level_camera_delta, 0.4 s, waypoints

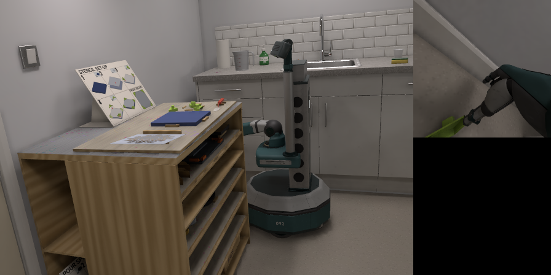R -223 1157 2506, -6 100 6, -88 -8 47, 62, tips 15 -6 125, 15 99 126, 6 43 74. Base. Camera 1227, -3 28 96, 100 9 0

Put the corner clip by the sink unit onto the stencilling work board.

R519502507500503500499t500502500i500499500m500500500
